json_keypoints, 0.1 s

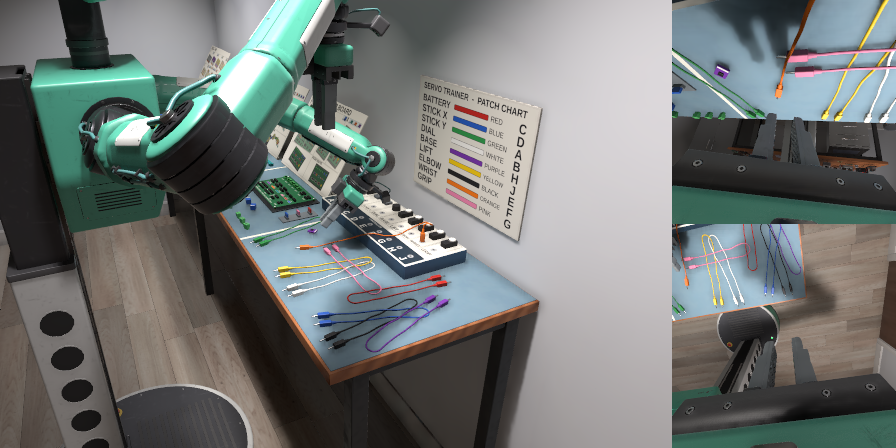R 374 -409 454, 0 0 -100, 0 -100 0, 19. L 531 -70 89, -60 23 -77, -35 -94 -1, 19. Base. Camera 27 -1152 669, 40 80 -44, 90 -44 0
{"right": {"points": [374.1, -409.8, 574.0, 373.6, -389.5, 454.1, 373.6, -429.0, 453.9]}, "left": {"points": [603.2, -98.0, 181.1, 524.4, -88.4, 89.0, 538.0, -51.9, 89.4]}, "base": [0.0, 0.0, 0.000]}

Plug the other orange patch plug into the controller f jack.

{"right": {"points": [373.9, -409.6, 574.0, 373.2, -389.3, 454.1, 373.3, -428.8, 454.0]}, "left": {"points": [594.7, -91.2, 142.9, 509.2, -79.1, 57.3, 522.9, -42.6, 57.7]}, "base": [0.0, -0.1, 0.000]}
